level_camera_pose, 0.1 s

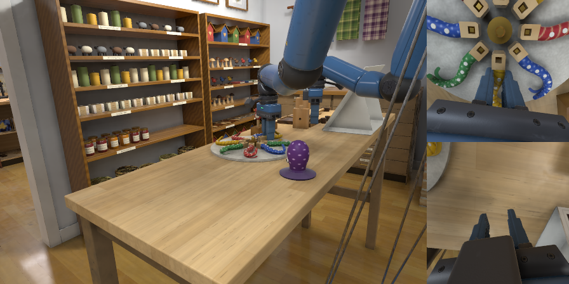R 387 211 1074, 0 100 0, 34 0 94, 34. L 192 250 1001, 0 100 0, -35 0 94, 18. Base. Camera 285, -1 25 97, 100 5 0
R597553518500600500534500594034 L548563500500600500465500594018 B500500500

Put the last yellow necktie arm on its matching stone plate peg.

L548563500500600500465500594000
